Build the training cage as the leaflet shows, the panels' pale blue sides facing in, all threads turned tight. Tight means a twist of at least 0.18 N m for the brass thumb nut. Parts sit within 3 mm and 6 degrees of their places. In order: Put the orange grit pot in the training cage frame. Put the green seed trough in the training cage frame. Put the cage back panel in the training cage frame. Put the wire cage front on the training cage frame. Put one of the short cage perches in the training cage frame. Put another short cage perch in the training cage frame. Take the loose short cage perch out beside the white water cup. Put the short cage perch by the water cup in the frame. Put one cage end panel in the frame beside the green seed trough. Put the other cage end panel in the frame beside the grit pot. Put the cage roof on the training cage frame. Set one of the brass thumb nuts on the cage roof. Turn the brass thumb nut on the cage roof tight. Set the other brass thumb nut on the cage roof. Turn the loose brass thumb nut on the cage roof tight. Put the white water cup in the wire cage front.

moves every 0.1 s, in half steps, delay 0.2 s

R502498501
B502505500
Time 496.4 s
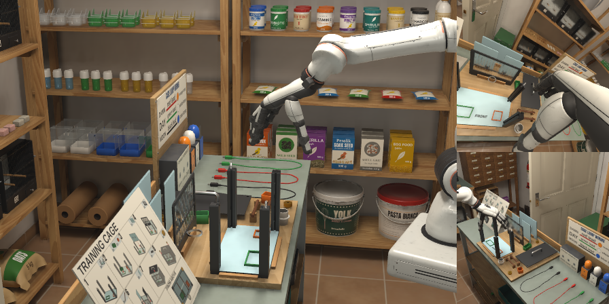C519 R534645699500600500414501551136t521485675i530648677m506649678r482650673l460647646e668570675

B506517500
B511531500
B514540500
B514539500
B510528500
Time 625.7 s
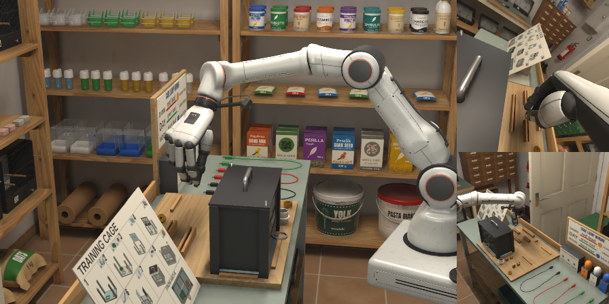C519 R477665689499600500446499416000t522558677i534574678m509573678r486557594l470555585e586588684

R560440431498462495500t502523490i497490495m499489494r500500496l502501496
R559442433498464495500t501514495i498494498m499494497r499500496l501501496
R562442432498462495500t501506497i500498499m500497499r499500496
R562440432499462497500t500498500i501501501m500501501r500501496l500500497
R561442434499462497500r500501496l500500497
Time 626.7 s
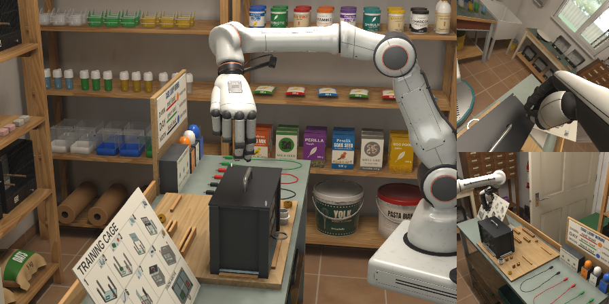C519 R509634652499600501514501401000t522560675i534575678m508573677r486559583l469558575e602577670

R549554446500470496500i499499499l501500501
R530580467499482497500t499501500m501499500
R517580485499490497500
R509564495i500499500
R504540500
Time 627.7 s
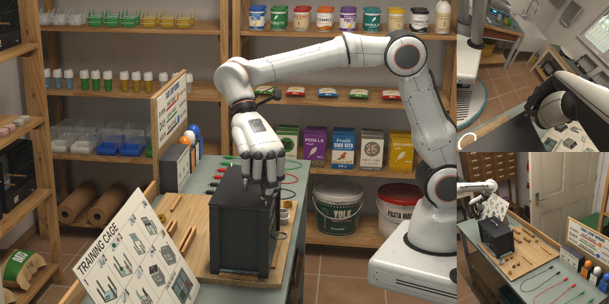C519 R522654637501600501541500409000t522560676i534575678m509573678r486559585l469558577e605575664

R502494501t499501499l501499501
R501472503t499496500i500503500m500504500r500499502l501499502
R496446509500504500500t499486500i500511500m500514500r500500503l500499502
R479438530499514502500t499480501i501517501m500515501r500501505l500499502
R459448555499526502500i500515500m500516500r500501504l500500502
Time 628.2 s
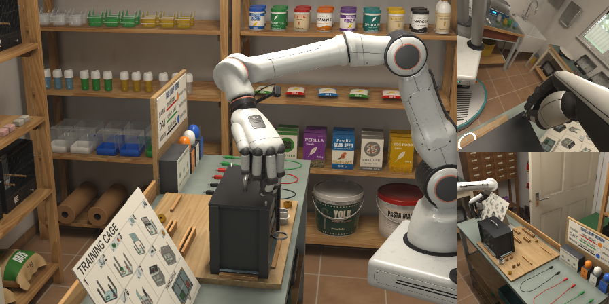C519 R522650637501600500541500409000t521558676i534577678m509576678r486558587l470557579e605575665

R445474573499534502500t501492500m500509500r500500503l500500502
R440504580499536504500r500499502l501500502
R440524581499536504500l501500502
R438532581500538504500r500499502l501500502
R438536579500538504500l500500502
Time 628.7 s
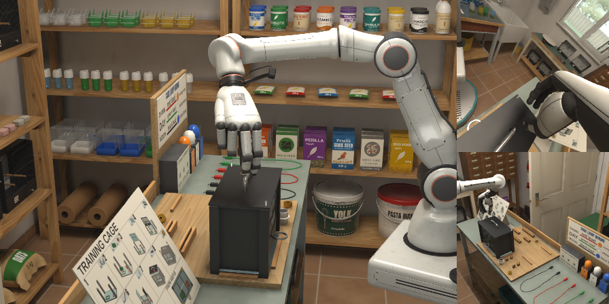C519 R508643654500600499515499401033t521540676i534594678m509594678r486558592l470556582e601577669

R440536580501536507500
R442538580501536507500
R443538578501536507500
R442540576502536505500
R439540577504536506500
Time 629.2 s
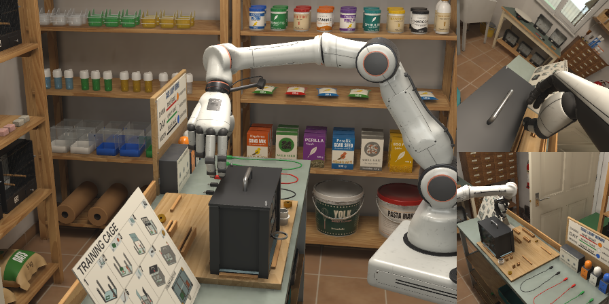C519 R491653675498600499480499402033t522539676i534594678m509594678r486558594l469556584e593582677

R439538577503536508500
R442538576503536508500
R441540578504538506500
R441542578504538506500
R442542576503536508500
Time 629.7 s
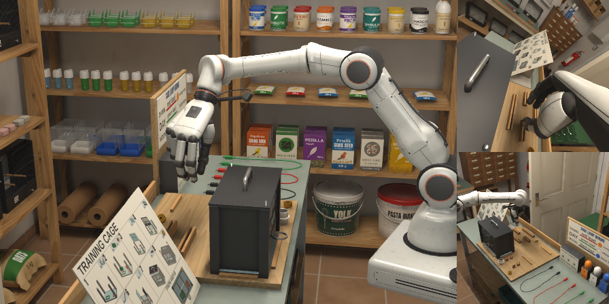C519 R474664695496600502449500414033t522539676i534594678m509594678r486558594l469556584e585589685

R443548574503534508500
R447554569504532506500
R448562565504532506500
R456574558504528506500
R464584546505522504500
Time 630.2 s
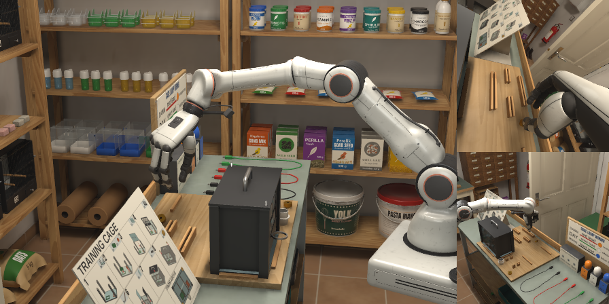C519 R458677715495600505424500435033t522539676i534594678m509594678r486558594l469556584e577599693

R477582530503514503500
R490570515
R499552504503502503500
R502534501
R503514499
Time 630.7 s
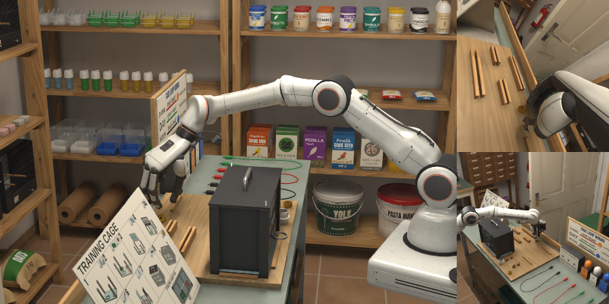C519 R451698724496600507416500446033t522539676i534594678m509594678r486558594l469556584e570609697

hold
hold
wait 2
R503508503
R504516506
R505514509
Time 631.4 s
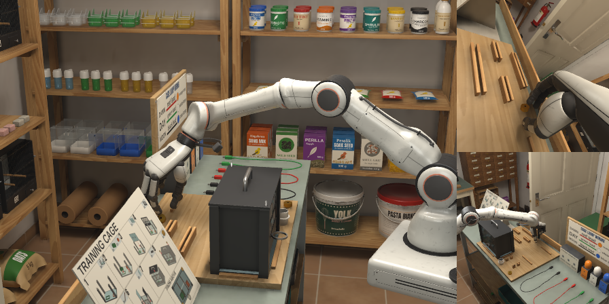C519 R451701724495599508415500447033t522539676i534594678m509594678r486558594l469556584e570610697

R505504509499502502500
R505498509
R505496509
R503494508
R502490505
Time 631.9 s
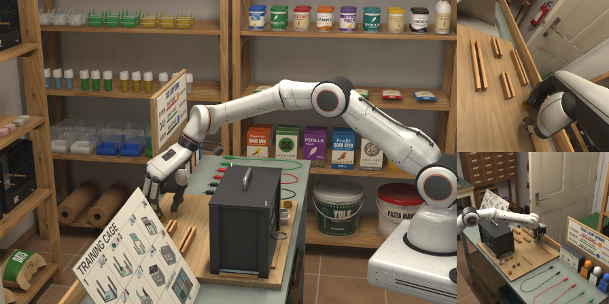C519 R451704726494599508415499447033t522539676i534594678m509594678r486558594l469556584e570611698

R495492496495500496500
R488494487490500494500
R486500481488500493500
R489500485490500494500
R496500490
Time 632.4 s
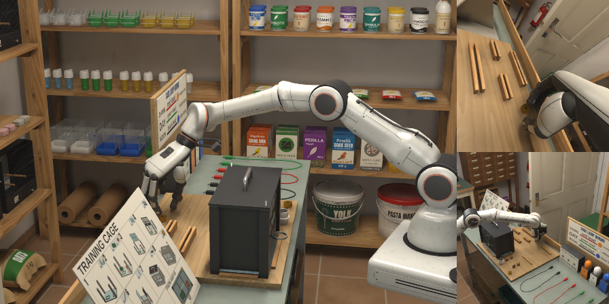C519 R450703725497600504415499447033t522539676i534594678m509594678r486558594l469556584e568614699

R499498497498500499500
R503496499
hold
hold
R504510501
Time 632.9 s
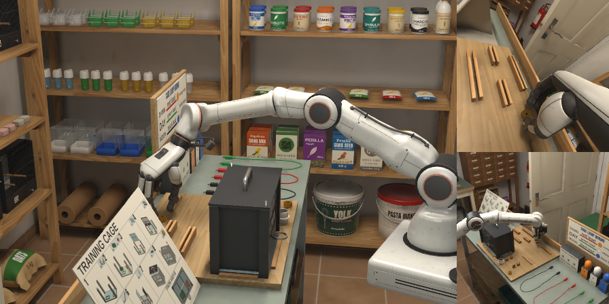C519 R448703723500600499415500447033t522539676i534594678m509594678r486558594l469556584e565619700

R504520501t500502500i500498500m500497500
R504524501t500507500i500492500m500491500
R504520501t500502500i500499500m500498500
R504512501t501515496i499493498m500493497r500500497l501500498
Rt500502500i500496500m500495500r500499500l501500500
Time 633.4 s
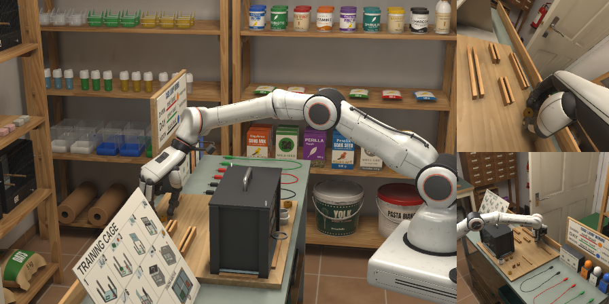C519 R449707723500600499415500447027t522542676i534591678m509590678r486558594l469556584e565620700

Rt499496501i500500501m500500501
Rt501510498i499496499m500495498r500500499l500500499
Rt503528490i498490496m499490494r500500496l500500496
Rt504537485i497483493m499484491r500500496
Rt503533486m499484492r500500496l501501496
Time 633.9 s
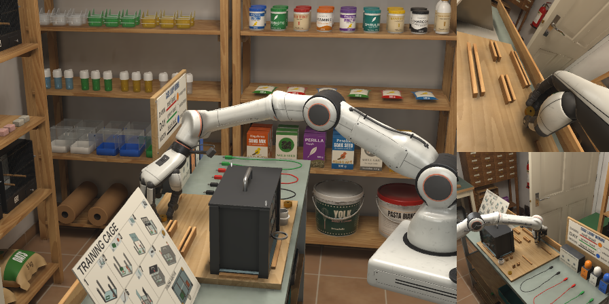C519 R449708723500600499415499447020t522545676i533587678m509586678r486557593l470556584e565621700

Rt503533487i497480493m500482493r500500496l501501497
Rr500501496l501501497
Rt502533486i497481493r499501496l500501497
Rm499483492r499501496l500501497
R503490499
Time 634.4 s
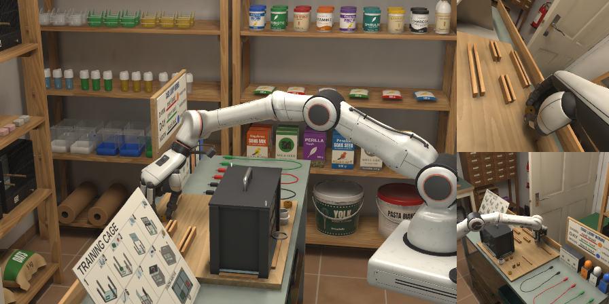C519 R449708723500600499415499447015t522549675i534586677m509585677r487557586l470557577e565621700

R503482499r500501497l500501497
R502472501
R502470501r500502498
R502478501
hold
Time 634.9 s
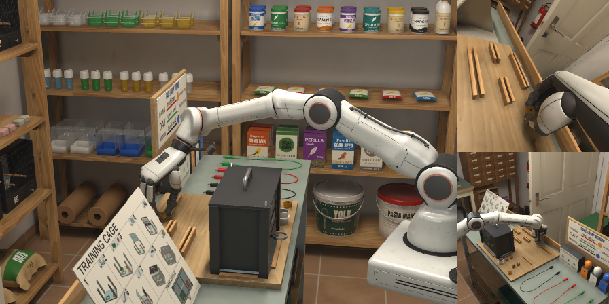C519 R449705723500600499415499447015t522549675i534586677m509585677r486558581l469559573e565620700

Rr499502499
hold
R504492500
R505464498500498500500
R509432493500496500500
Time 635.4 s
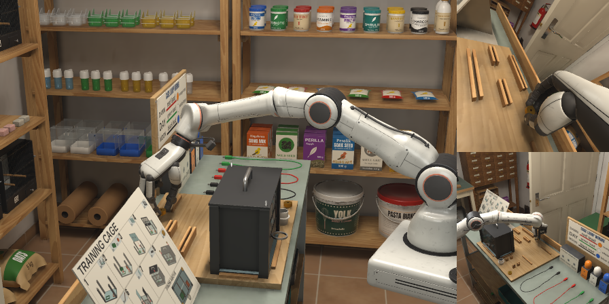C519 R449703723500600499415499447015t522549675i534586677m509585677r485561580l469559572e566619700

R518410481500490500500
R530408469500484500500
R539412457498480499500
R549418448499474497500
R555430438499470497500
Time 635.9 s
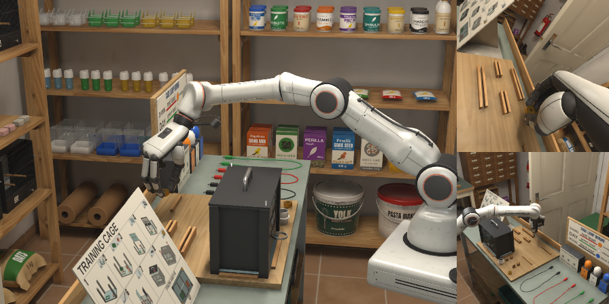C519 R453683718499600500420499440015t522549675i534586677m509585677r485561580l469559572e569611698

R560440431499468497500
R566448427499464497500
R566454427497464497500
R566460425497464497500
R567462423498462495500
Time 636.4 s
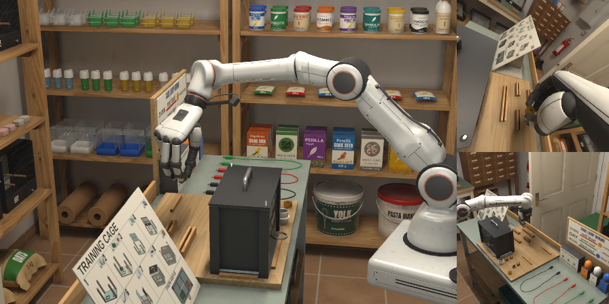C519 R468666700499600500441499419015t522549675i534586677m509585677r485561580l469559572e578597690

R567460423498462495500
R567462423498462495500
R569462424497462497500
R568462426497464497500
R567460423498464495500
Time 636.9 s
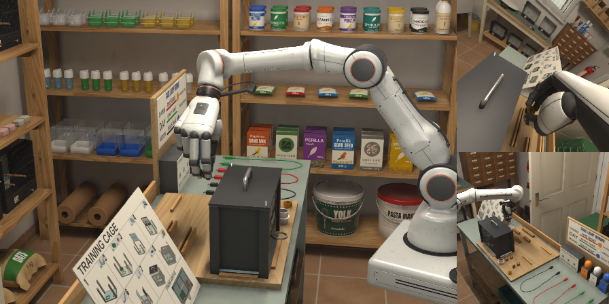C519 R486656680500600499472499404015t522549675i534586677m509585677r485561580l469559572e587587682

R567462423500462496500
R567464423500462496500
R569466424498464495500
R570472422498462495500
R570484422500462496500
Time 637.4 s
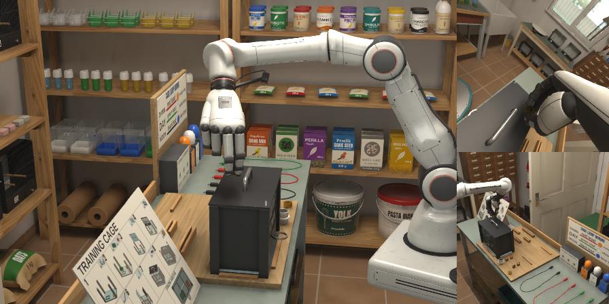C519 R503646659500600500507500400015t522549675i534586677m509585677r485561580l469559572e596579673

R567506423500464496500
R562528432500466496500
R541544456498478495500
R521548480497490497500
R509538495
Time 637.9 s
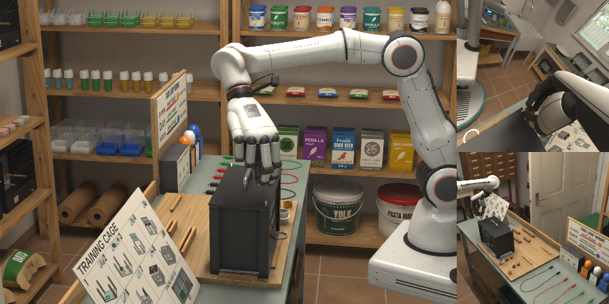C519 R520647640502600501539500408015t522549675i534586677m509585677r485561580l469559572e604575666

R503520499
R502508501
hold
hold
hold
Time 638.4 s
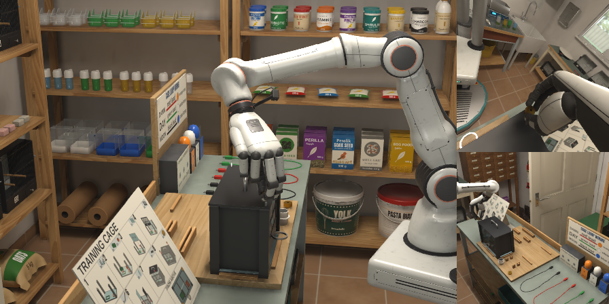C519 R521655638503600500541498409015t522549675i534586677m509585677r485561580l469559572e603576665

R504500501500500504500
R506502502500500506500
R506504500
R504508501t501533487m499482491
R502512501
R504512501
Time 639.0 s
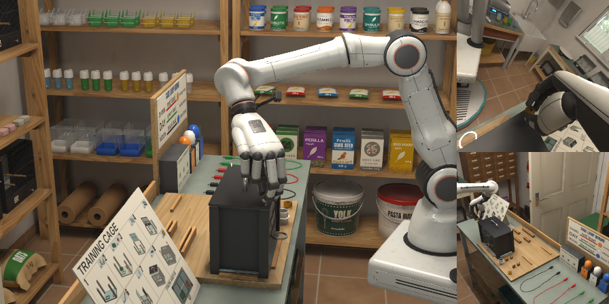C519 R522655638500600499541499409015t522549675i534586677m509585677r485561580l469559572e605575665

R504506501
hold
hold
R502498501500508500500
R504498501500524500500
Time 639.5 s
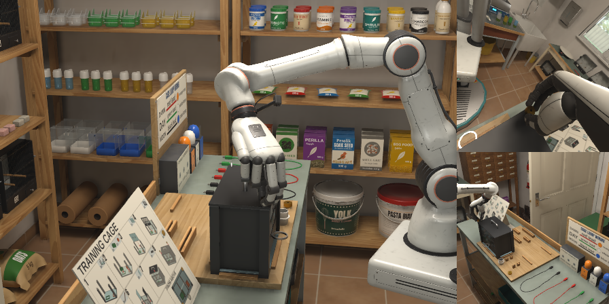C519 R522658638501600499541499409015t521549675i534585677m509585677r485561580l469559572e605575665

R504498501501554503500
R506498502501580503500
R506498500499590502500t504534486i497483494
R506498500499590502500
R506498500499584502500
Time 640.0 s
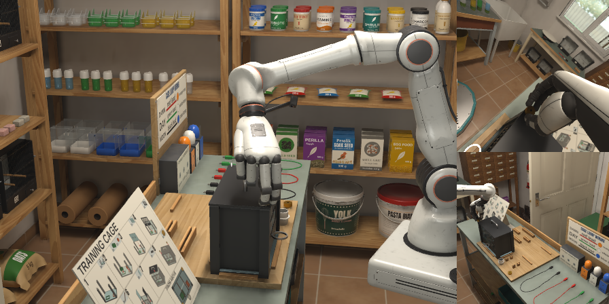C519 R522658638501600500505500400015t520549675i534585677m509585677r485561580l469559572e616572666

R506498500500578504500
R504498500500570504500
R504498500501562503500
R504498500501556503500
R504498500501552503500
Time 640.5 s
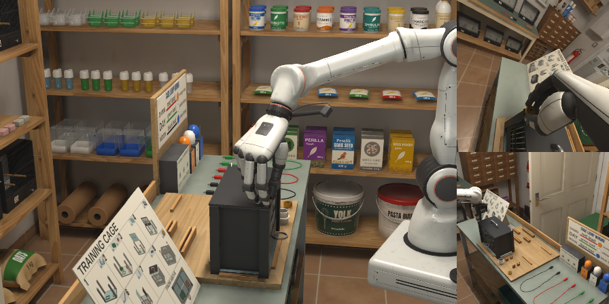C519 R522658638501600499433500425015t521548675i534585677m509585677r485561580l469559572e640569664

R504498500502548501500
R504498500502544501500
R505498498502542501500
R505498498502542501500
R504498500502544501500
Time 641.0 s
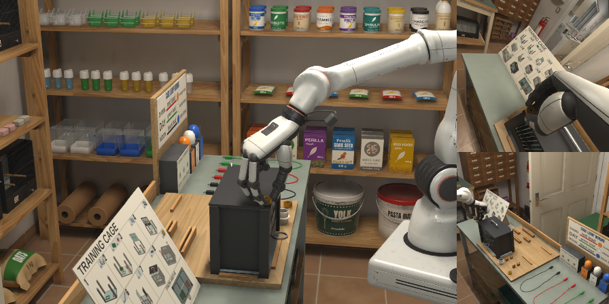C519 R523658638501600499406501466015t521549675i534585677m509585677r485561580l469559572e652570666

R503498499502544501500
R503498499500544500500
R503498499500548500500
R503498497503556499500t505534486
R501498496503566499500
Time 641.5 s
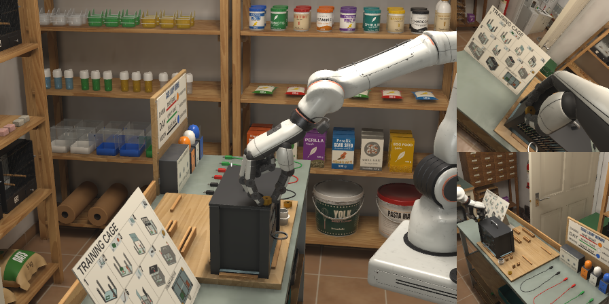C519 R523658638500600499400500507015t521549675i534585677m509585677r485561580l469559572e653570669

R501498498503574499500
R501498498501588498500
R499498497501596498500
R499498497501600498500
R499498497501604496500
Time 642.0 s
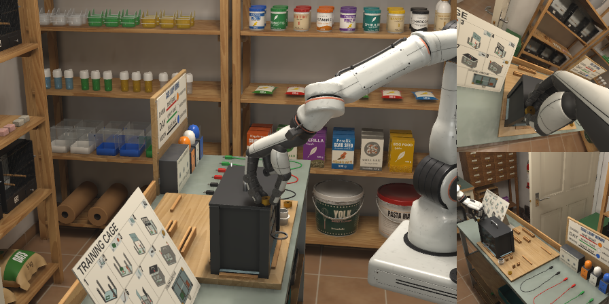C519 R523658637500600499426501567015t521549675i534585677m509585677r485561580l469559572e640569666

R498498499501606496500
R498498499501604496500
R497498501501606498500
R497498501499598497500t504525491i497488496m499487495
R499498502499568497500t501507498i499496499m500496499
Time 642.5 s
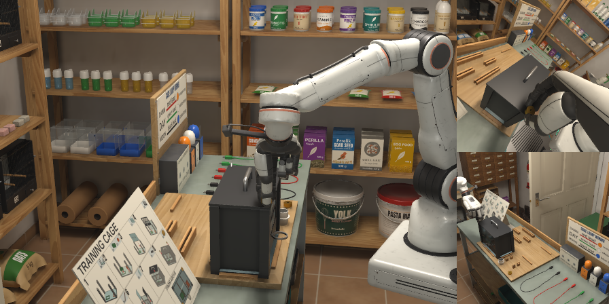C519 R522658637500600500515500599015t521549675i534585677m509585677r485561580l469559572e613573651

R501498503499536497500t500499500i500501500m500501500
R502498501498514499500t500499500i500501500
Rt500499500i500502500m500502500
Rt500498500i500502500m500502500
Rt500497500i500503500m500503500
